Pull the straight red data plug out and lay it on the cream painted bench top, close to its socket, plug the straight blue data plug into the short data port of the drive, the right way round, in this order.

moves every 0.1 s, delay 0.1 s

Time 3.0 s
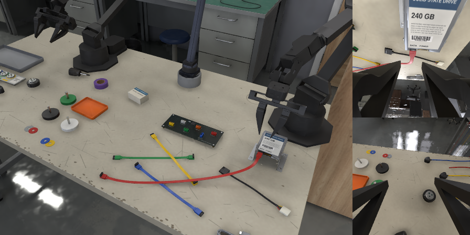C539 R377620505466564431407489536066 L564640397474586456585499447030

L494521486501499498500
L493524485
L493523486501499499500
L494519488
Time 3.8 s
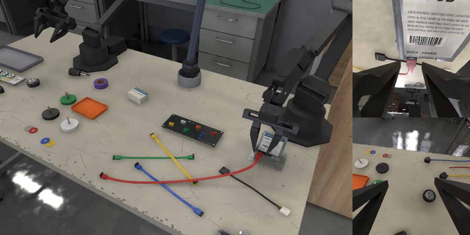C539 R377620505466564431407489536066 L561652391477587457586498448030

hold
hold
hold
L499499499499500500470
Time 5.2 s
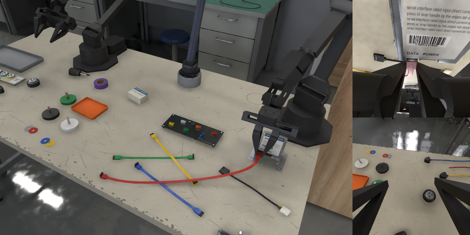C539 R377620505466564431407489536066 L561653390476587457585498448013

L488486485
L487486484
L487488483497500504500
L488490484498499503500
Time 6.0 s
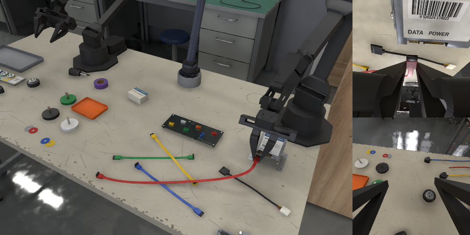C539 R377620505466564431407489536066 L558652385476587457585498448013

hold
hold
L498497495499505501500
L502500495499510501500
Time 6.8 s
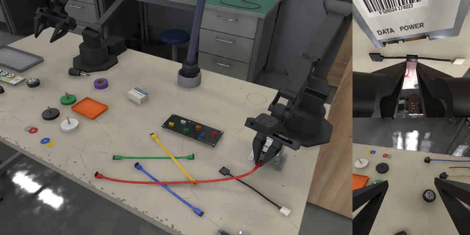C539 R377620505466564431407489536066 L561655382466588467563495422013

L506500478502530506500
L505499478502532506500
L506501479501534505500
L507504480501534504500
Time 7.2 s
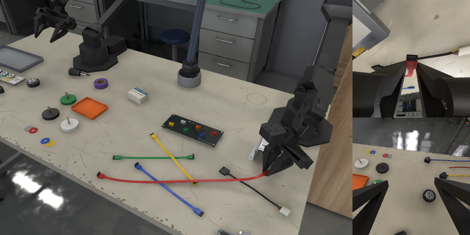C539 R377620505466564431407489536066 L564657376454587485527497404013

L507507483500528503500
L504511486500519503500
L502514491500511502500
L501516496501505501500
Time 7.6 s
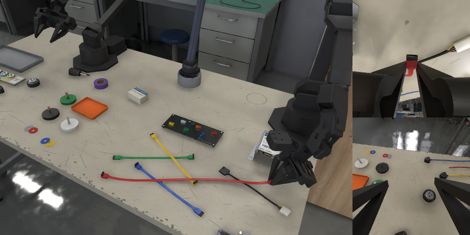C539 R377620505466564431407489536066 L566661373450586499500498400013

L501513499
L500509498
hold
hold
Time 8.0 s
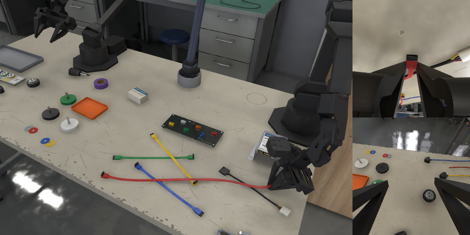C539 R377620505466564431407489536066 L566665373449586500498499400013

hold
hold
L499496497499500501500
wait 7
L499496497499500501517
hold
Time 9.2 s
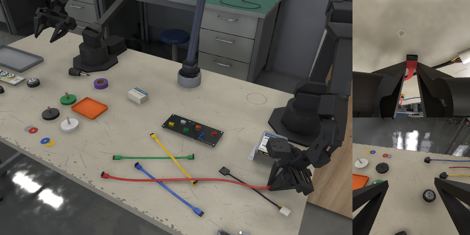C539 R377620505466564431407489536066 L566665373449586500498499400019

hold
hold
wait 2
L497487495498500501495
L494477492497501501500
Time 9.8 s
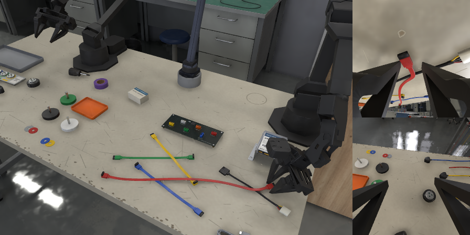C539 R377620505466564431407489536066 L566665373449586501498500400026

L488463489496505502500
L480454486495511503500
L468453483495518504500
L456457478494523504500
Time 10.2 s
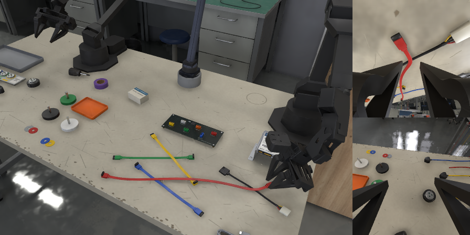C539 R377620505466564431407489536066 L562655370448585504489498401025

L444465474493526505500
L436477471492527505500
L432488469492527504500
L432497468493527503500
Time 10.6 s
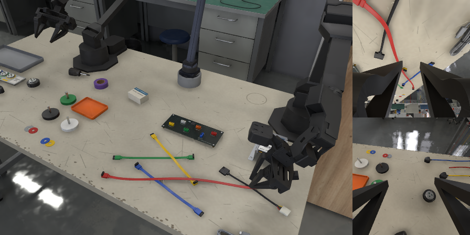C539 R377620505466564431407489536066 L543648361447584513461490408025

L436505470497525499500
L442510474501523495500
L456511480503518493500
L469509486504514493500
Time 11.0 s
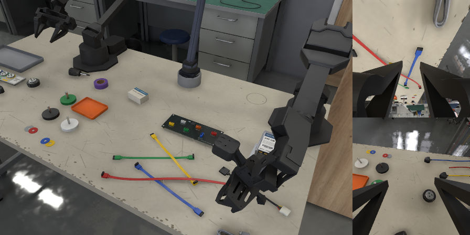C539 R377620505466564431407489536066 L525652353455585527439493421025

L483503491502509495500
hold
hold
L497493497
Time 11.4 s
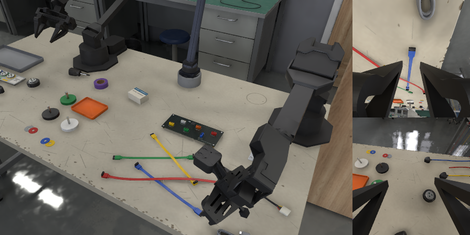C539 R377620505466564431407489536066 L521655351462587533433498426025

hold
hold
hold
hold
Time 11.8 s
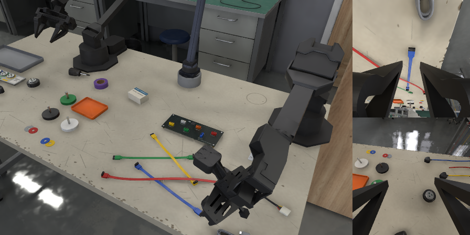C539 R377620505466564431407489536066 L521655351462587533433498426025

hold
L495498500499500501500
L493504503500500501500
L489511506
L486516510
L485517511500501501500
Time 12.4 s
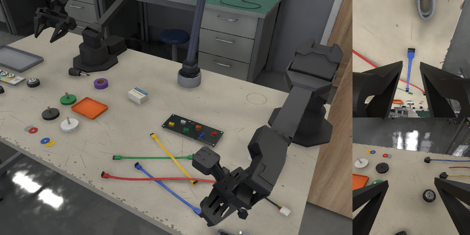C539 R377620505466564431407489536066 L520657352462586533433499426025

L486516510
L488513507
L491511505
L493507504
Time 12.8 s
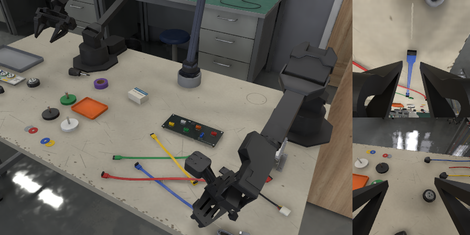C539 R377620505466564431407489536066 L516664355463586534432499427025

L495504503
hold
hold
L497497500
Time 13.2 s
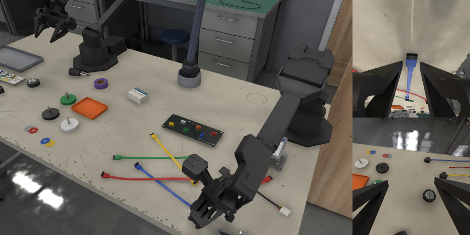C539 R377620505466564431407489536066 L515666356463586534432499427025

hold
L497497500499500501475
hold
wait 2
L498495501
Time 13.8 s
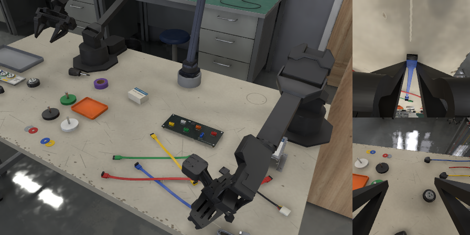C539 R377620505466564431407489536066 L515666356462586533432499426013

L497484499498499502500
L497470498497497502500
L497455498495493503500
L498441500492489504500
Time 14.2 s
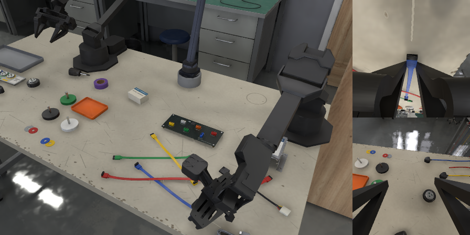C539 R377620505466564431407489536066 L515664356462587532435499424013

L497432508489484505500
L496431517487480506500
L493431530487478506500
L491433540487478507500
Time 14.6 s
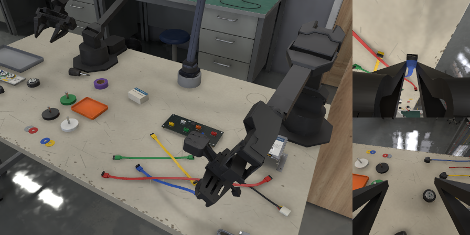C539 R377620505466564431407489536066 L515647360454588515453490412013

L489436545487478507500
L488439546486478506500
L489439546486478506500
L490438544486479506500
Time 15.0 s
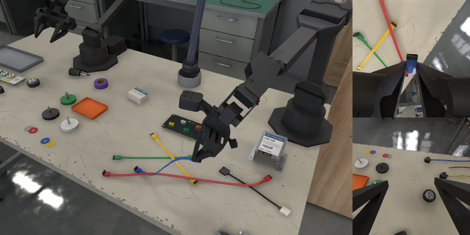C539 R377620505466564431407489536066 L512631375451587492479479404013

L493440532487482507500
L497445515488486506500
L502460491491491504500
L506472473494494502500
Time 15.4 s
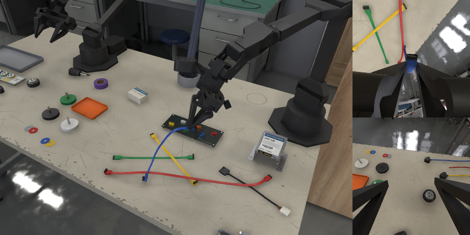C539 R377620505466564431407489536066 L510618383451583474498469405013

L507478467
L506484470498498502500
L502489480
L499490491
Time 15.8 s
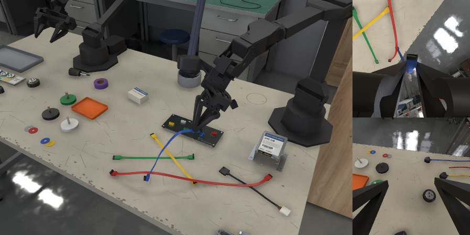C539 R377620505466564431407489536066 L512614374452583471500467406013

hold
hold
hold
hold
